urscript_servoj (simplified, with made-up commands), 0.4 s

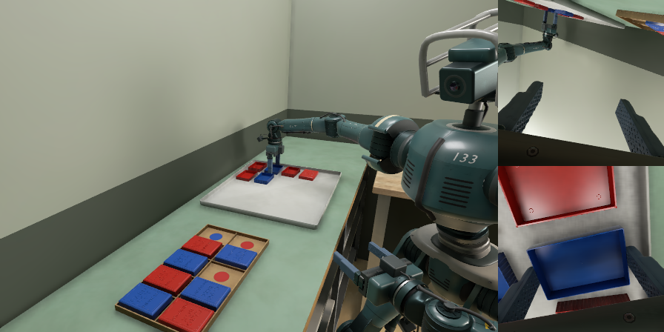R joints 96 101 -107 44 -83 82 -11, 154 -798 23, 0 0 -100, -72 -69 0, 98. L joints 46 57 -65 115 -23 37 -93, 381 44 139, 0 -100 -1, 100 0 0, 85. Torso joints 367. Base. Camera 817 484 549, -36 -87 -34, -92 38 0
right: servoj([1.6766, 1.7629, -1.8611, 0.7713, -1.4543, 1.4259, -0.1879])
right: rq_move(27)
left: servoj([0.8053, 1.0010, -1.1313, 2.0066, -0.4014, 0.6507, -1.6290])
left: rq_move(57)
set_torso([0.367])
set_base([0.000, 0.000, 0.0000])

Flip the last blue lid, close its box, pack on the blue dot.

right: servoj([1.6687, 1.7709, -1.8031, 0.7833, -1.4916, 1.4598, -0.1804])
right: rq_move(54)
set_base([0.000, 0.000, 0.0001])
